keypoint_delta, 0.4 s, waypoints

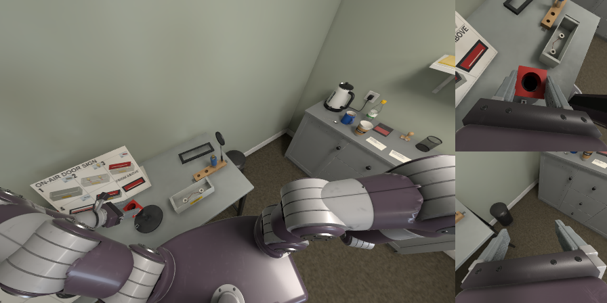R 391 610 243, 19 64 74, 98 -10 -16, 94. L -448 719 230, 36 76 53, 83 0 -56, 55. Base. Camera 922, 0 79 61, 100 0 0

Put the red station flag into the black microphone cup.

R500500500 L501503500491500506508500495 B500500500
